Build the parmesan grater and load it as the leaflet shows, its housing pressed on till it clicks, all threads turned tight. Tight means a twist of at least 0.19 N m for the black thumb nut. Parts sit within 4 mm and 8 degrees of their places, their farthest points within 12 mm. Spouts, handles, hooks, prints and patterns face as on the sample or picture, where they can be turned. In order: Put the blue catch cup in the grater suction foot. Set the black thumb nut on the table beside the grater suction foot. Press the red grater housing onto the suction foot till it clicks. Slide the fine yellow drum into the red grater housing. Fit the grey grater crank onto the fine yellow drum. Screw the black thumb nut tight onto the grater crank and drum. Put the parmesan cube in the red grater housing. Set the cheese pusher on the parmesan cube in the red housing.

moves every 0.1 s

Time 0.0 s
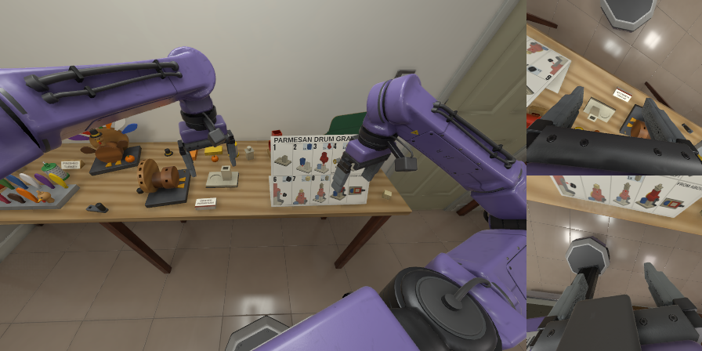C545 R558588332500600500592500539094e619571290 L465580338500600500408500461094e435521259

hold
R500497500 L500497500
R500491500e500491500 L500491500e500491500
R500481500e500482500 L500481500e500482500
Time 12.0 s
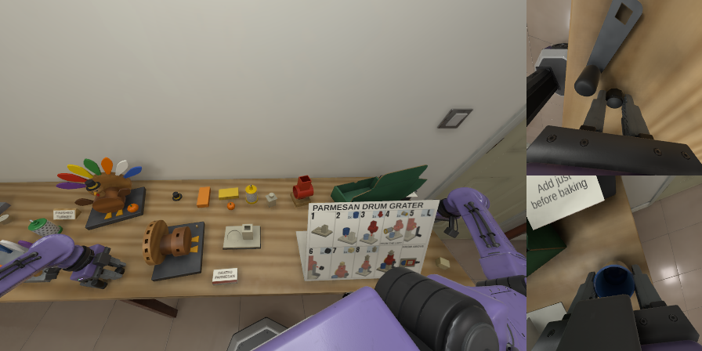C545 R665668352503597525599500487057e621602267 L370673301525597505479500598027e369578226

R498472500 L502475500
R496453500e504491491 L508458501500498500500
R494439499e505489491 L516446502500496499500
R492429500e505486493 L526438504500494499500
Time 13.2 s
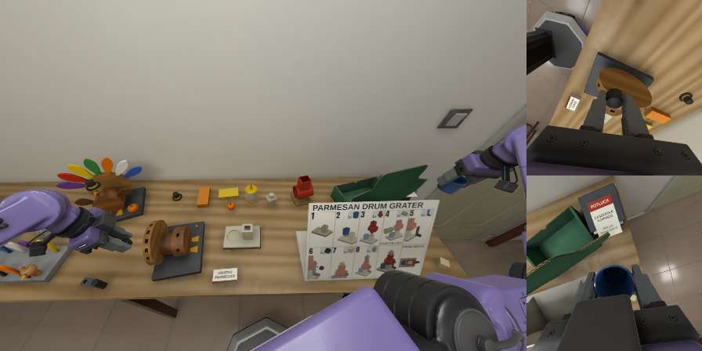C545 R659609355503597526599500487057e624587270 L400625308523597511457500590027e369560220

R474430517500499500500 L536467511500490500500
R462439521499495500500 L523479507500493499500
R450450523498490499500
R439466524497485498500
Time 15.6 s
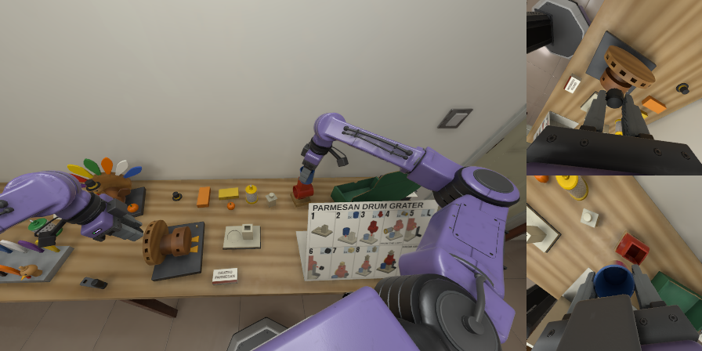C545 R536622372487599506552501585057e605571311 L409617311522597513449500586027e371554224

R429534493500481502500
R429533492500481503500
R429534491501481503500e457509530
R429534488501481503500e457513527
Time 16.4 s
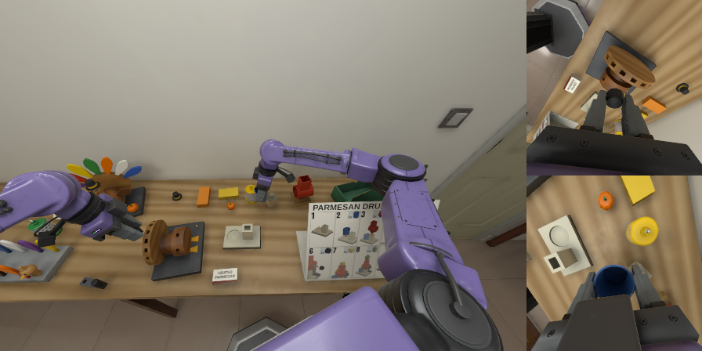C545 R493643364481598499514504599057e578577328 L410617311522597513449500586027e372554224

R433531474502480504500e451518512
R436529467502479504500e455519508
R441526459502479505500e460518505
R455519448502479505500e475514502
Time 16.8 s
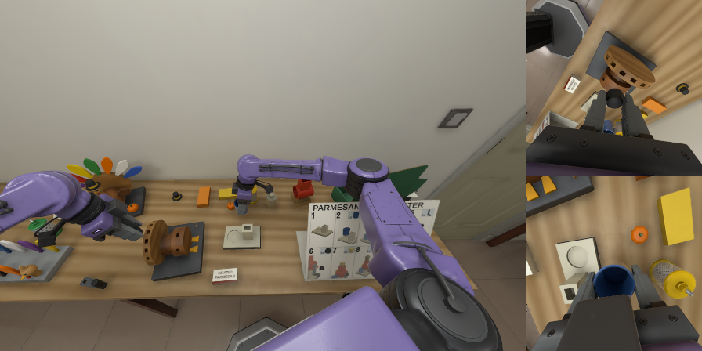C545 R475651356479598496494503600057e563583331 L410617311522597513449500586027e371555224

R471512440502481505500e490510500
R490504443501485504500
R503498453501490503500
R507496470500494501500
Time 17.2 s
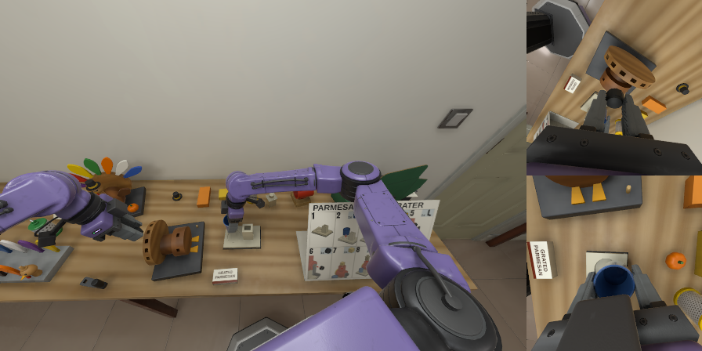C545 R466655337475597493474500597057e562585331 L410617311523597513449500586027e371555224

hold
hold
hold
hold
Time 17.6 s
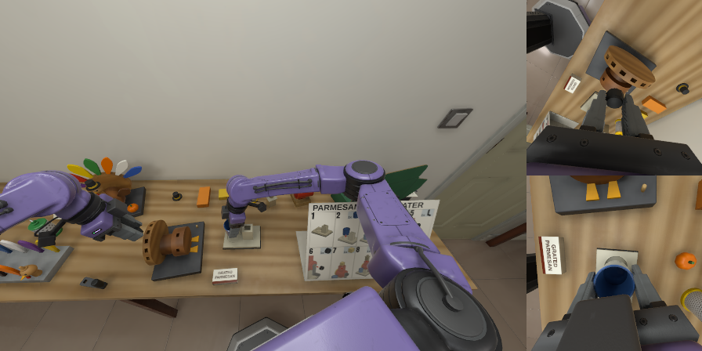C545 R467654333475597492472500596057e563585331 L410617311522597513449500586027e371555224

hold
R500508500
R500517500
R500525500e498514498
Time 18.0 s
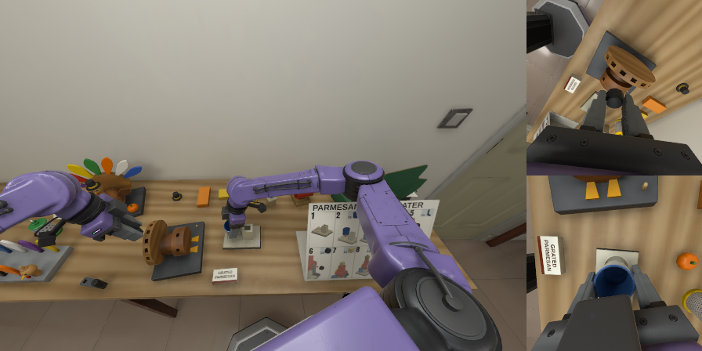C545 R467656333475597492472501596057e563585331 L409617311522597513449500586027e371555224

R500527500e497515498
R500525500e497514498
R500520500e498512498
R501513500e499507499
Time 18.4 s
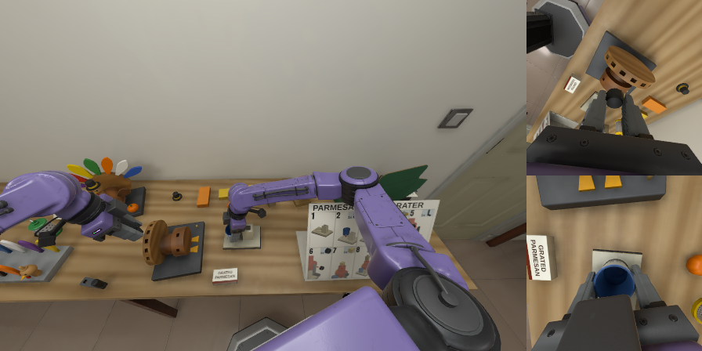C545 R467664333475597492472501596057e562590330 L410617311522597513449500586027e371555224

R501507500
hold
hold
hold
R500500500500500500516
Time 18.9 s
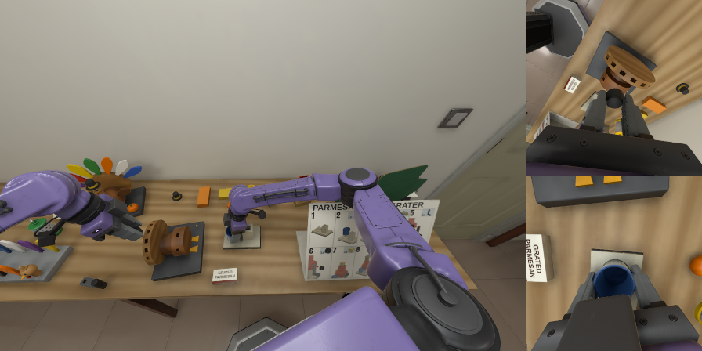C545 R467666333475597492472500596057e562590330 L409617311522597513449500586027e371555224

hold
hold
hold
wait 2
L505504501500497500500
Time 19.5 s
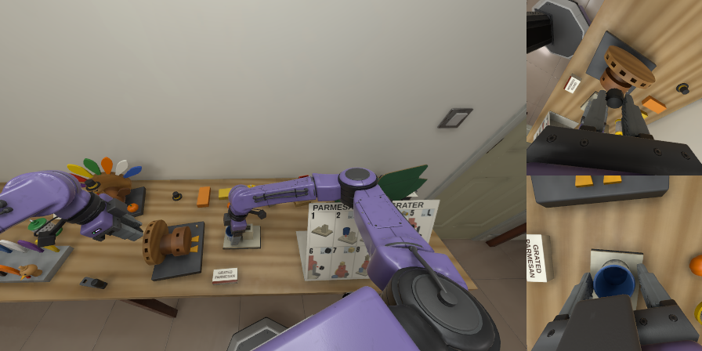C545 R467666333475597492472500596073e562590330 L410617311522597513448500586027e371555224

L514511504500491500500
R500494500 L526521507500483501500
R500484500 L538530510500475501500
R502471501500501500500 L548536512500471501500
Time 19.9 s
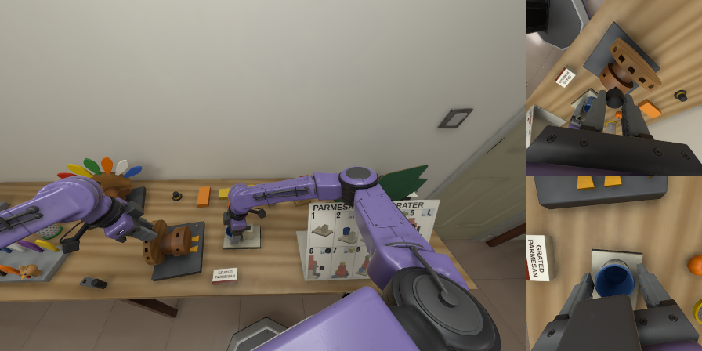C545 R467664333475597492472500596073e562590331 L416622312519597516437500577027e373554228

R506461503500503499500e509481502 L554538515500470500500e519488544
R514454509499509498500e516477501 L558536519501474499500e525490552
R525449516497516497500e523473499 L559534523501479499500e531493557
R536448524496522495500e530470496 L560530527501486499500e536497559
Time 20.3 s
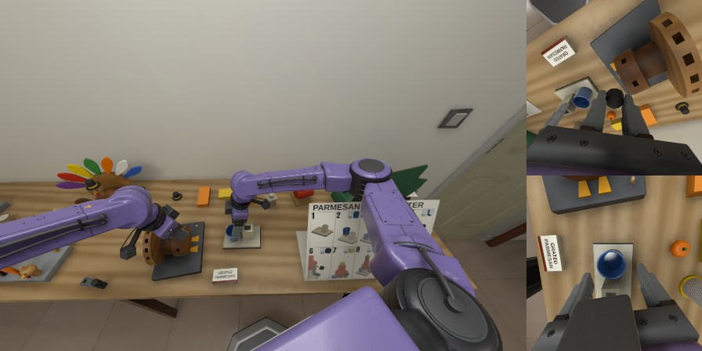C545 R472649337476597494482502598073e566583331 L435635319513597521416500554027e380550243

R546451529495527494500e534470493 L561528531501492499500e541503560
R552456532494530493500e536472490 L561525535e544507557
R556461535494532493500e536475488 L560523538e547512554
R558465536495533493500e534479486 L559521541e549517550
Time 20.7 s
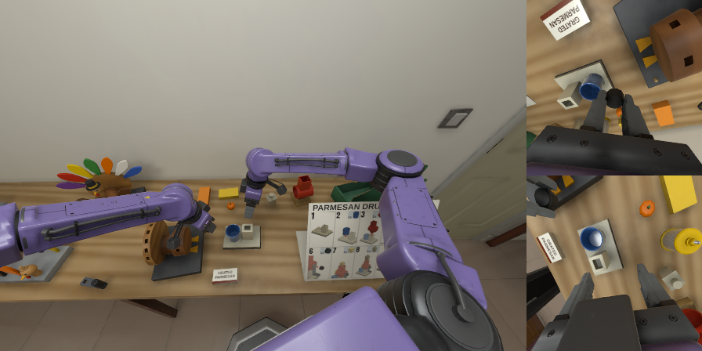C545 R485637345481598495510507599073e577574328 L451642328512597522413500550027e393551261

R559468538495534493500e532482485 L557520543e551521546
R561471539496535492500e530485485 L556520544e553525541
R562474540496536492500e527487485 L554521545e554531537
R563477540497536492500e524489485 L552525545e555536532
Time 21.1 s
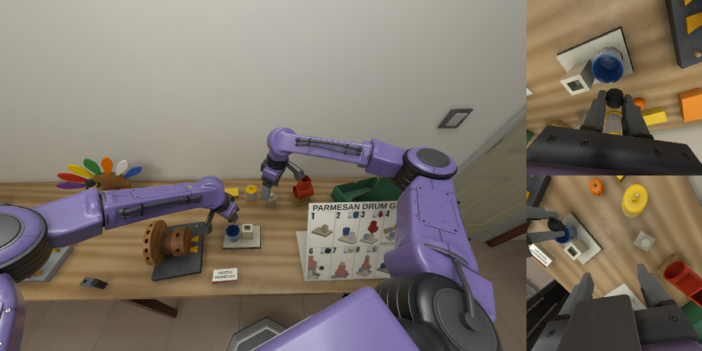C545 R506627359487599497550509586073e587569323 L470649344512597522413500550027e409559275

R564480541497537493500e522491486 L549530545e558543528
R564484541498537493500e519493487 L543536540e555546521
R565488541499538493500e516496489 L534541531
R564497540500538493500 L524541521
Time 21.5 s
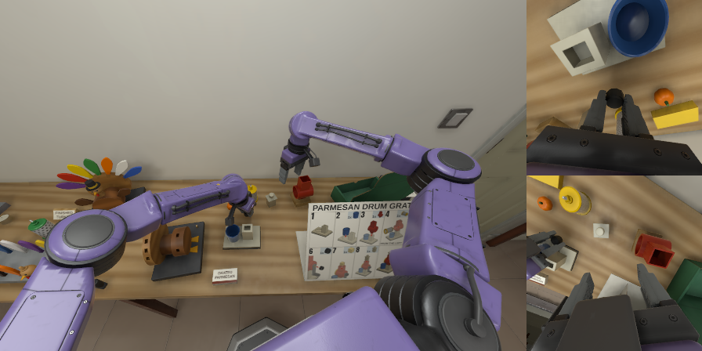C545 R524622370493600498577507564073e594567319 L481659355513597522413500550027e426572283

R562506539500537493500 L513538512
R552515533500532494500 L505532505
R538522524501524495500 L501526502
R523521514501515497500 L500518501
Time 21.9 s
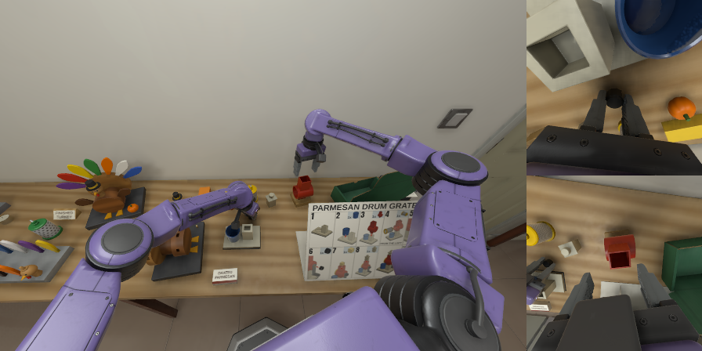C545 R541626382499600500595501530073e596567318 L485671358513597522413500550027e433581284

R511515506 L500510500
R505507502
hold
hold
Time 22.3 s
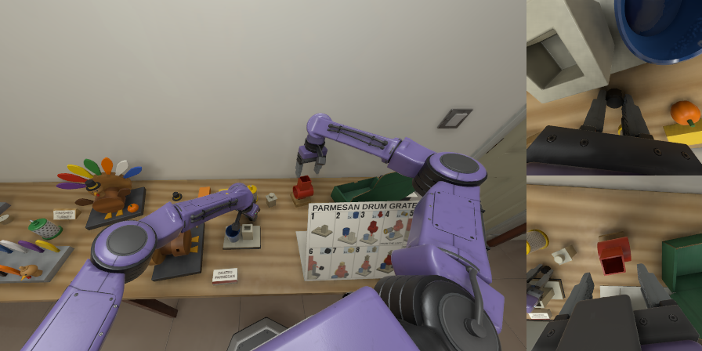C545 R544629383500600500597500526073e596568318 L485673358513597523413500550027e434583284

hold
R499511500
R499521501
R499532500
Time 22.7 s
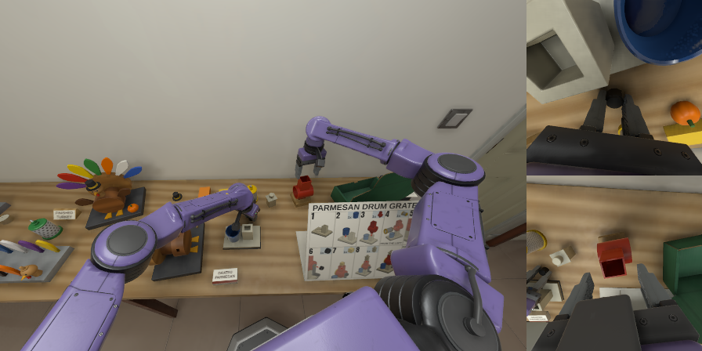C545 R543633383500600500597500526073e596569318 L485673358513597523413500550027e434583284

R499536500e497514504
R499537500
R499534500500500500500
R500528500
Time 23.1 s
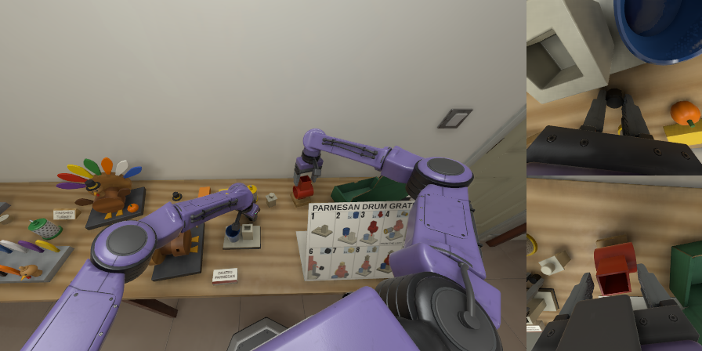C545 R543644383500600500597500526073e595572319 L485673358513597523413500550027e434583284

R500522500
R500514500
hold
hold
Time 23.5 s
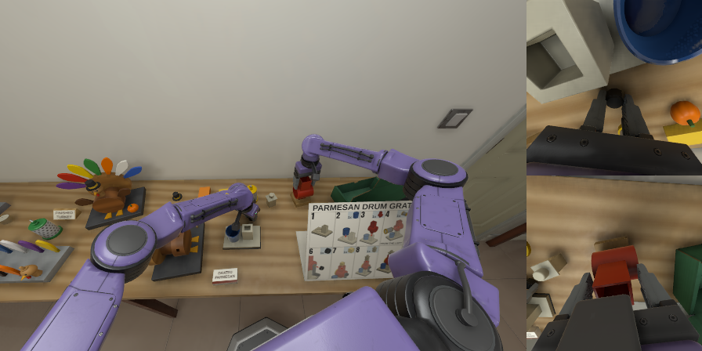C545 R543649383500600500597500526073e594574319 L485673358513597523413500550027e434583284

hold
hold
R500500499500500500491
hold
hold
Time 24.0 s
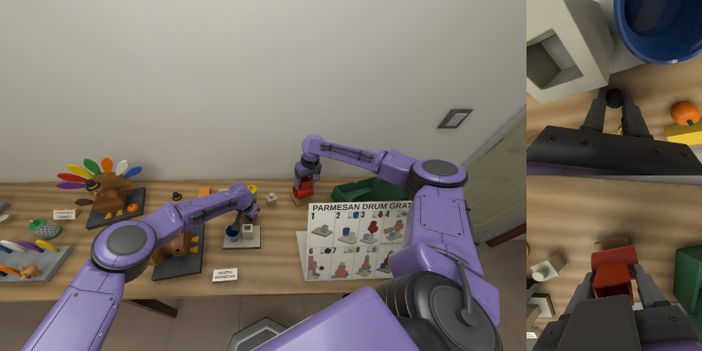C545 R543649383500600500597500526064e594574319 L485673358513597523413500550027e434583284

R500499500500500500491
hold
R500499500500500500491
hold
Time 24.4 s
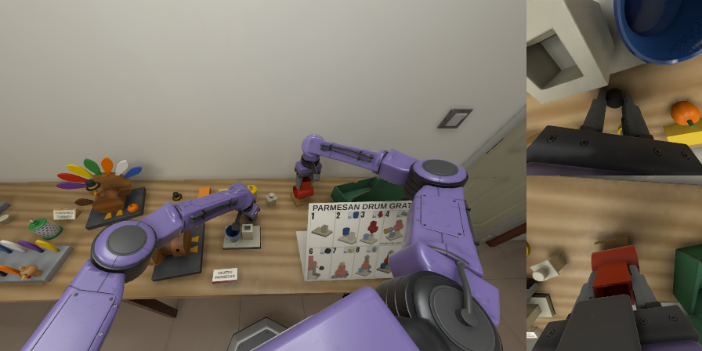C545 R543649383500600500597500526049e594574319 L485673358513597523413500550027e434583284

R499500500500500500491
hold
hold
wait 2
L500500500500500500515
